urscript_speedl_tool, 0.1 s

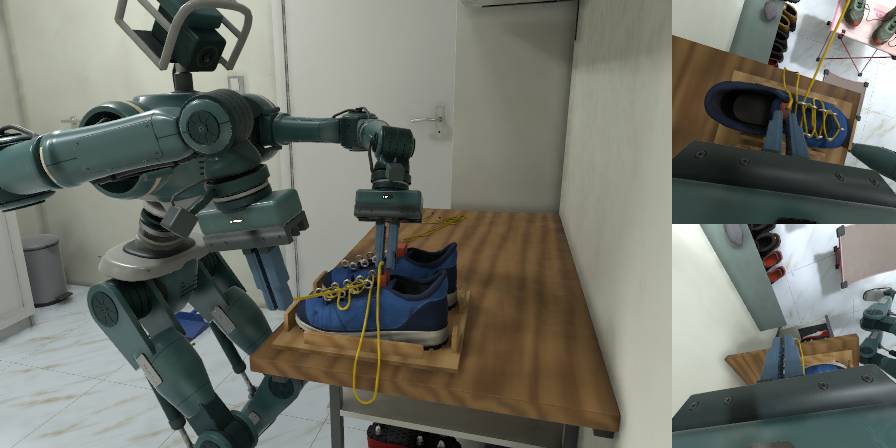R -73 239 551, 24 97 4, -88 20 43, 4. L 74 295 817, -12 88 -45, -97 1 26, 7. Base. Camera 435, -1 27 96, 100 3 0

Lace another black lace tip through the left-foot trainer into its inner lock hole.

speedl(in_tool([0.077, -0.001, -0.030, -0.02, 0.05, -0.04]), a=5) # right
rq_move(255) # right
speedl(in_tool([0.000, 0.000, 0.000, 0.00, 0.00, 0.00]), a=5) # left
rq_move(236) # left
set_base([0.000, 0.000, 0.00])
